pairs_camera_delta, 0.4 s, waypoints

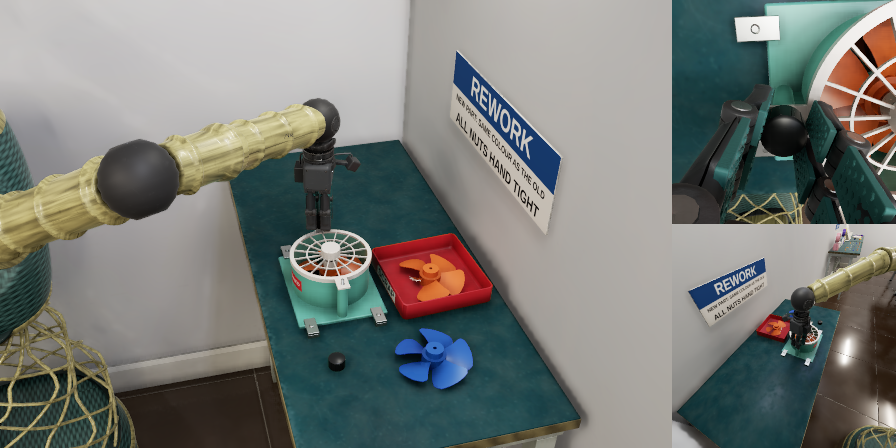R -35 -15 1603, 0 82 58, -9 57 -81, 28. Camera 1025, 0 -82 -58

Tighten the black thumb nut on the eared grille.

position x=+0 y=+0 z=+1 rotation rx=+0.2 ry=+41.5 rz=+29.1 grip=-4
